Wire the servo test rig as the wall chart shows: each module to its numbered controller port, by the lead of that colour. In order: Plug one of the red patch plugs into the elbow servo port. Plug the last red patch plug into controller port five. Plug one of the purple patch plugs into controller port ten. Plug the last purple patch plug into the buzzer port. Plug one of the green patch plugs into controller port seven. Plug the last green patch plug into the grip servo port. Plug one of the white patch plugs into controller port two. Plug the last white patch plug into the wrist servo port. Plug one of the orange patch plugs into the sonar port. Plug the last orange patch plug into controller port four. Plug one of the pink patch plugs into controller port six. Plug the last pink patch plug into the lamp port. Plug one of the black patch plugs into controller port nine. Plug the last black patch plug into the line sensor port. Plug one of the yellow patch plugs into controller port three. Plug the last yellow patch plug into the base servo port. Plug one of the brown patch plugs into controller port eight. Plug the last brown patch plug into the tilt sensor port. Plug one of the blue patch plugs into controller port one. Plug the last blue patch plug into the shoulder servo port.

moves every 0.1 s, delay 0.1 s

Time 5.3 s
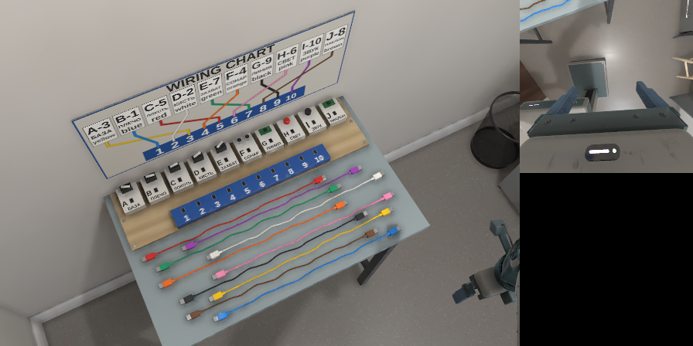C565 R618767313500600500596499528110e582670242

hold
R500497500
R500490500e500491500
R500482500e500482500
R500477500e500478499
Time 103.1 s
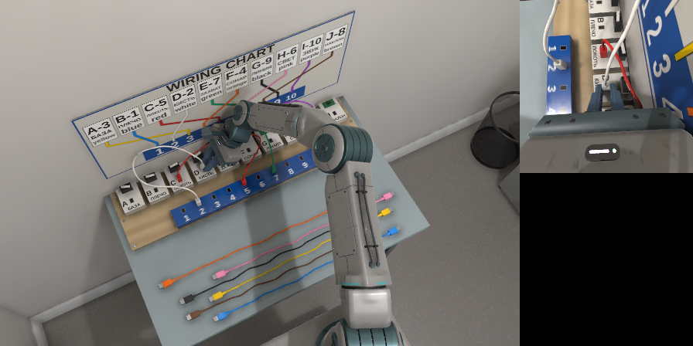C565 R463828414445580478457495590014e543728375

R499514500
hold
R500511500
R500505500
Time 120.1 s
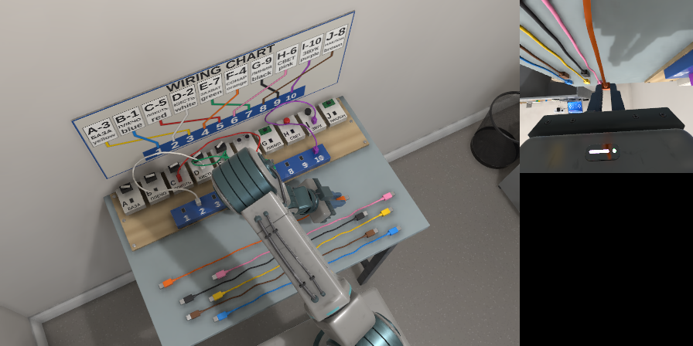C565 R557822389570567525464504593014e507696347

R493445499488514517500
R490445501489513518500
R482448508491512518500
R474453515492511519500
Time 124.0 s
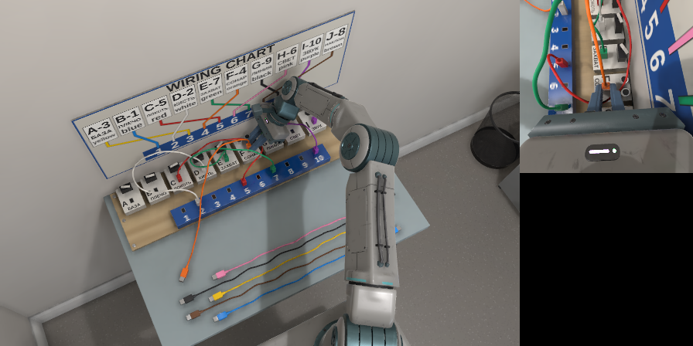C565 R495827430446581477456496590014e557732376

R499512501500500499500
R499513501
R499512501
R500509500
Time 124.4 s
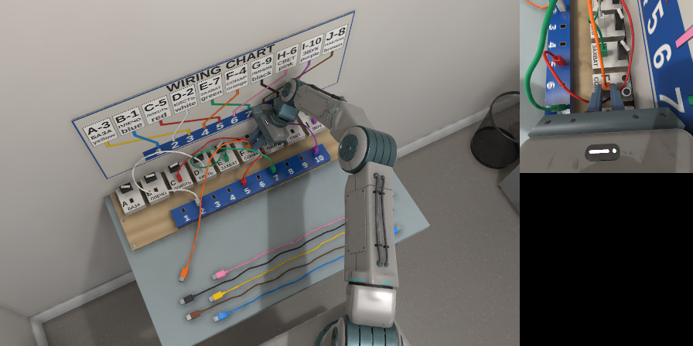C565 R495829430446581476456497590014e557734376

hold
hold
R500503500
R500499500
R500498500
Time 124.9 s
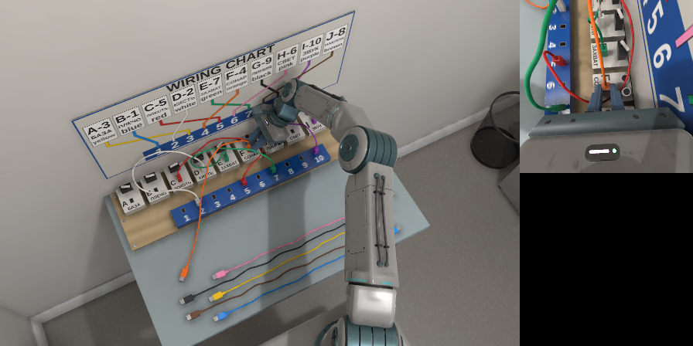C565 R495829430446581476456497590014e557733376

hold
hold
R500498500500500500510
R500498500500500500508
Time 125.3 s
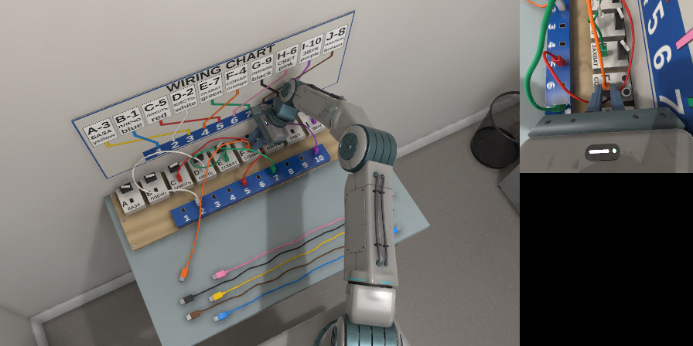C565 R495829430447582477456497590014e557733376

hold
hold
R503497501
R507491502
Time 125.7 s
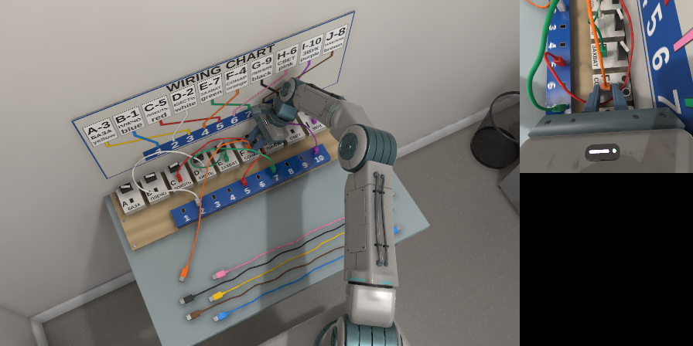C565 R495828430447582477456497590022e557732376

R512482503
R518474504
R522464503498504497500
R522453501493510492500
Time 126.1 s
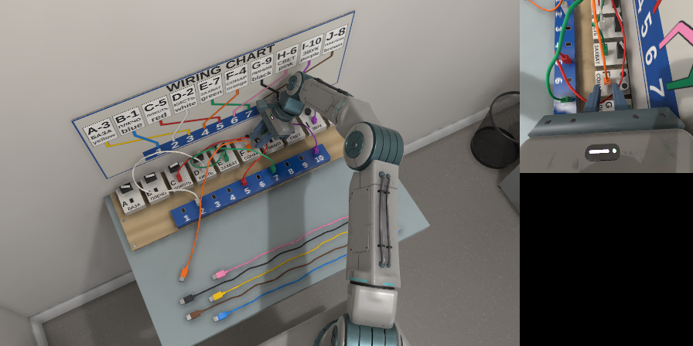C565 R502819432447582477457497590022e561724374

R515445497489516487500
R503444491486519484500
R491452479485520483500
R480468464485520483500
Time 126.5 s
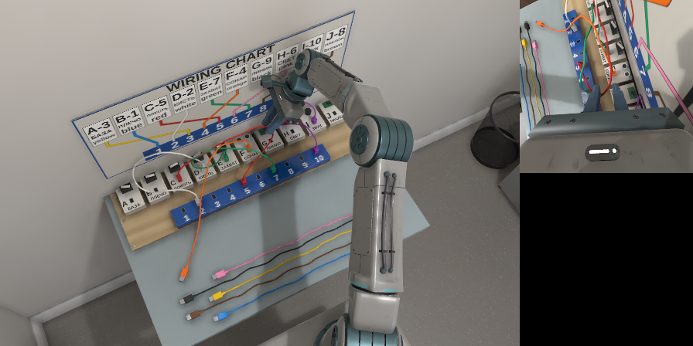C565 R506797429457587475481519596022e555706367

R472483452485520483500
R469493447485520483500
R469498446485520483500
R469499446485520483500
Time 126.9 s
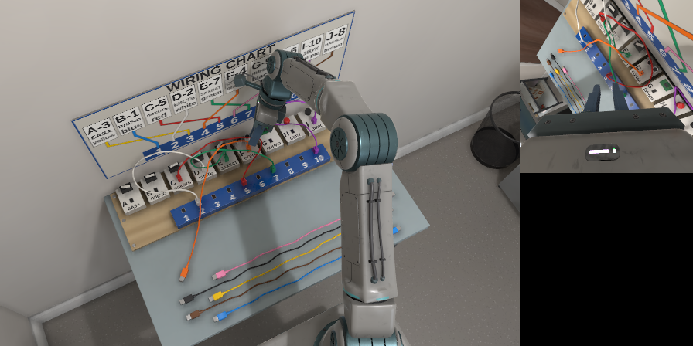C565 R494790409470589466517540590022e542693358

R469499446485520483500
R469499446485521483500
R469499446485521483500
R468499446485520483500
